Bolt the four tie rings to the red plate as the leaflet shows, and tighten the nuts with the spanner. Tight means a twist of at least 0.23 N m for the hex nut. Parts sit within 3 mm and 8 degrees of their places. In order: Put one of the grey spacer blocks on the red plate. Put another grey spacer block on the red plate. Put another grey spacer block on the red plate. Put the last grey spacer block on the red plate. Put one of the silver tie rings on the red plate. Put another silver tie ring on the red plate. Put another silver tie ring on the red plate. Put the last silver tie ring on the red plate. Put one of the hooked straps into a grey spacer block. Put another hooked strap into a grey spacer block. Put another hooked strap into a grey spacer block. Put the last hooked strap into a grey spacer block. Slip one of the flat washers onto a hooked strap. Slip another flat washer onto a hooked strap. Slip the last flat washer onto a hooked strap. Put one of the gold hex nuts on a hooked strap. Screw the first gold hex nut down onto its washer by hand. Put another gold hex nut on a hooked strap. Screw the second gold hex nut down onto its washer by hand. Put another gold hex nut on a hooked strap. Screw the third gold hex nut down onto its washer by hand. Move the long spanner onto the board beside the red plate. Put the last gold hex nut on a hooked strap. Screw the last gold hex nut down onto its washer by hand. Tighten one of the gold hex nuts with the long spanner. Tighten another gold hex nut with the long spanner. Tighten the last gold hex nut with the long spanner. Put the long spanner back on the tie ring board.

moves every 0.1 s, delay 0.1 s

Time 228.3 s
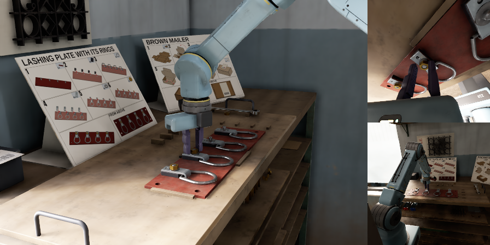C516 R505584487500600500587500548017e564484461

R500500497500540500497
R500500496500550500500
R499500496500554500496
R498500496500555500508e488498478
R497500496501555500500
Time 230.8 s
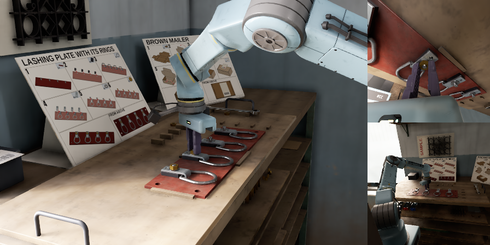C516 R502585488501600500464500593017e534506418

R501501500500521500500
R501501500500516500500
R500501500500512500500
R500501500500507500500
hold
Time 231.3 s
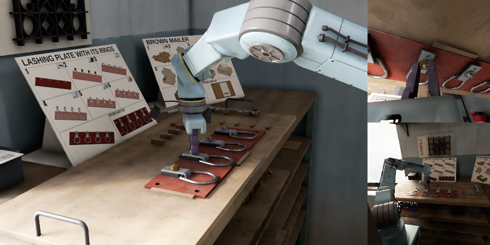C516 R502585488501600500496500600017e533509417

hold
R500501500500500500510
R500501500500500500508
hold
hold
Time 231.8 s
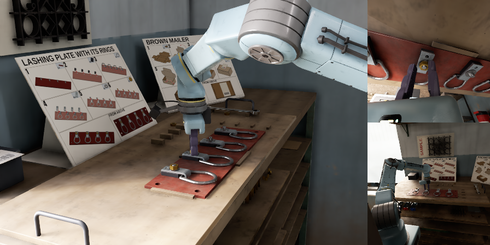C516 R502585488500600500497500600025e533509417

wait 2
R500498501
R500496502
R499489507500501501500
R498484514500503503500
R495487531500507508500e501500524
R491495549500511512500
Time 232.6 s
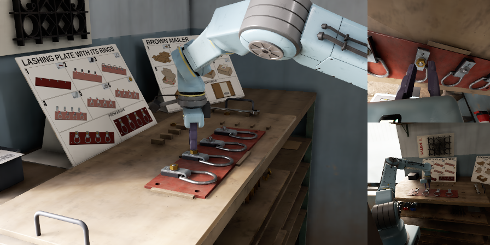C516 R502580493497600500500500600025e534507422

R489500560500513514500
R489501562501513515500
R489501562503514515500
R489501564504514515500
R489500564504514515500
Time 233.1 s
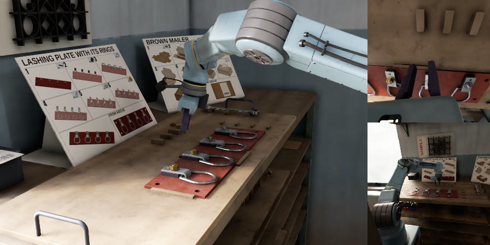C516 R497579525473596507525500597025e537515448

R488500563505514515500
R488501563506514515500e513527542
R488501563507514514500e515532544
R489501560507513513500
R490501553507511512500
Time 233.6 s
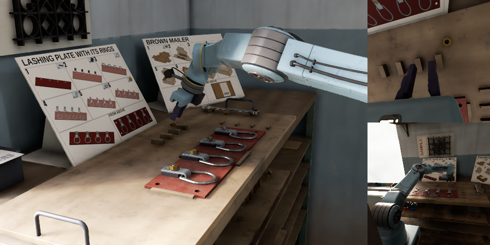C516 R491579559454585526549500587025e546530472

R493504538506508509500
R496508520503505505500
R497505507
R499502503501500501500
hold
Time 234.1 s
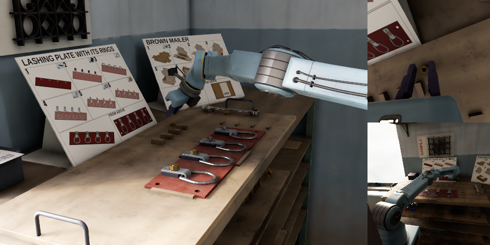C516 R489581572449578536558500581025e552537481

hold
hold
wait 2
R502503496500506500500
R503505492500512500500
R502507491501512500500
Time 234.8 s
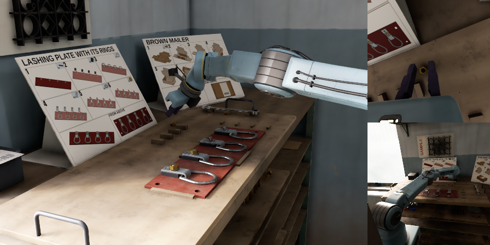C516 R490582571451578539562500578025e548536476

R503510495501509500500
R502512497500505500500
R500511499500502500500
R500510500
R500507500
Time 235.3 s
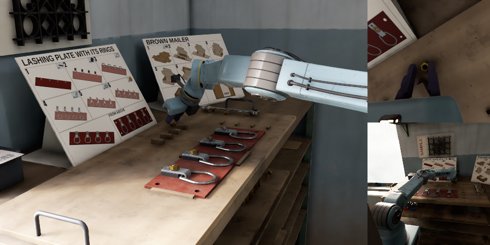C516 R490588569456578545571500571025e544538472

R500503500
hold
hold
R500500500500500500475
hold
hold
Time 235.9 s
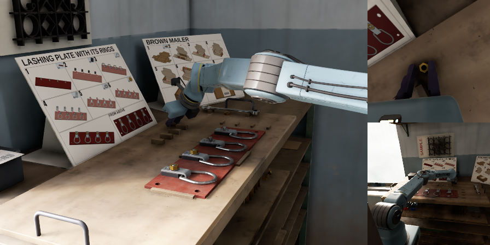C516 R490589569455578545571500571018e544538472

hold
hold
hold
hold
hold
R500491500
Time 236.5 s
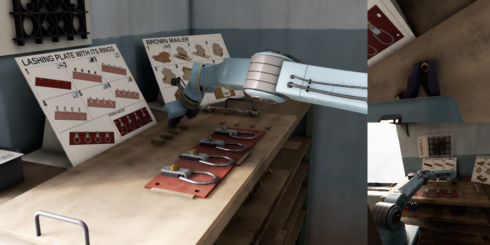C516 R490589569456578545571500571016e544538472

R500482499500498500500
R501475496500488500500
R503475493499476500500e511480513
R504481491499467500500e517486521
R503491489499463500500
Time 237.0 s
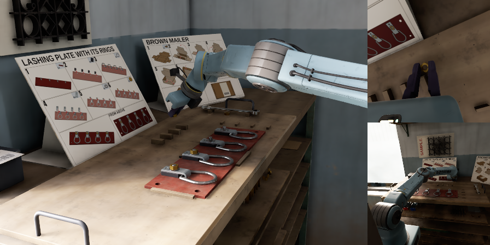C516 R491578567446578533552500585016e549530476

R503498489499464500500
R504499489499468500500
R504501488499471500500
R507501484499470500500
R513501473499465500500
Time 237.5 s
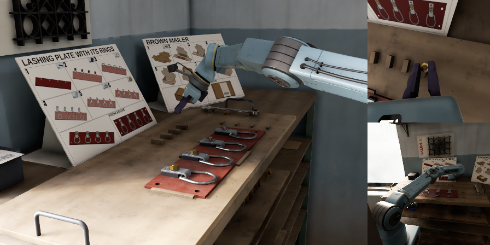C516 R493577561437578496494500600016e562535491

R519500465499462500500e512497508
R520500460499460500500e507494504
R522499460499460499500e503496501
R522501460499460499500e498500498
R522501462499461499500e494501495
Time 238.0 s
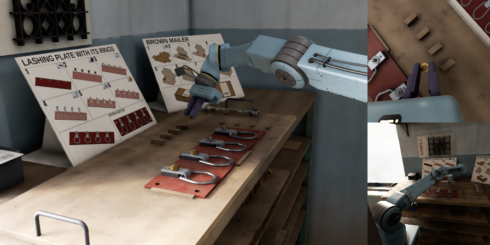C516 R502577542454578457431499572016e564532492

R521500466499462499500
R520499468499461499500
R520500471499462499500
R517500476499464500500
R515500480499466500500
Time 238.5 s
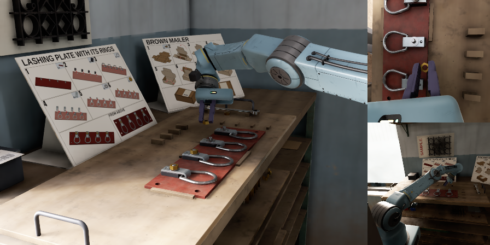C516 R512577525493578438401500511016e560531488

R514501485500467499500
R511500486500467499500
R509500490500467500500
R508500493500466500500
R505500496500465499500
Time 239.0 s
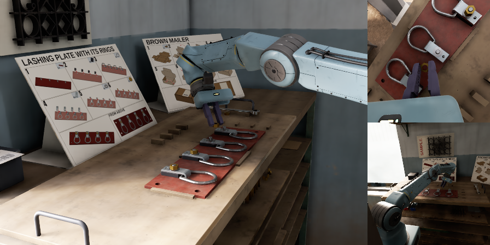C516 R518577518530578445412499452016e555530483

R502500498500462499500
R498501502500459500500
R492499505500456500500
R485500509500455499500
R480500512500456499500
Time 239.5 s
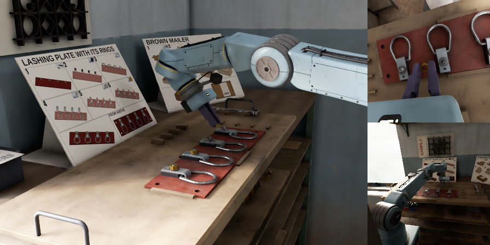C516 R517577519559578480469500405016e547531474

R481500511500460500500
R484500508500464501500e498469486
R487500504501468501500e504461490
R493500499501472501500
R500500494500476501500
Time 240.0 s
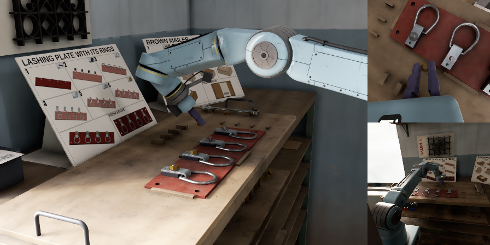C516 R510577523559577523536500407016e546517467

R504499493500478501500
R505500494500478501500
R506500493499474500500
R507500491499469500500
R508500490500464501500
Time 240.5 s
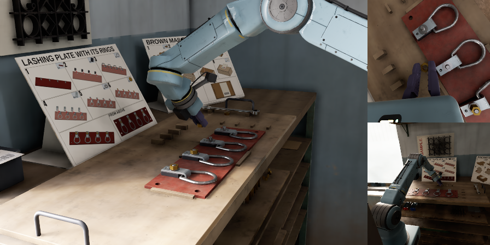C516 R512577519543578546574499433016e554496462

R508500489500460501500e529460496
R508500489499459500500
R508500489499457500500
R507500488499457500500
R506501489499460500500
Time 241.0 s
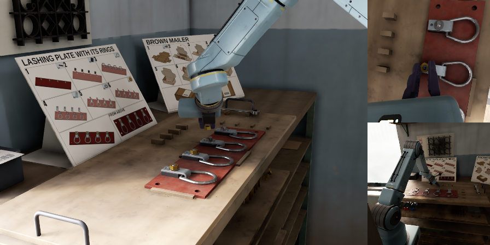C516 R516577513498578563600500503016e570477459

R505501491499464500500
R504505493499473500500
R503508496499483500500
R501507499500492500500
hold
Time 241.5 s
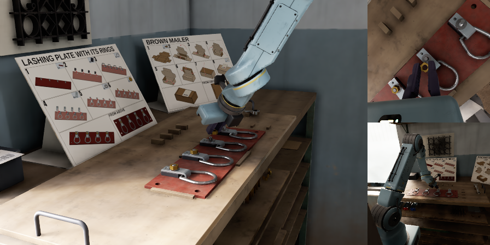C516 R518579509468578553586500551016e577473462

hold
hold
hold
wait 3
R497501506
R494502511
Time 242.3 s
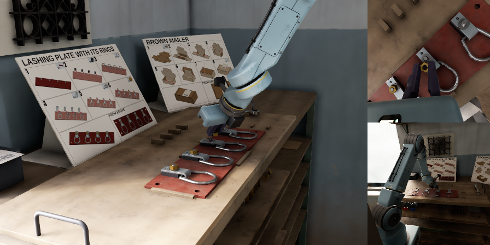C516 R518579510468578554586500552016e577473462

R494504510
R497506505
R499506503
R499506501500500501500
hold
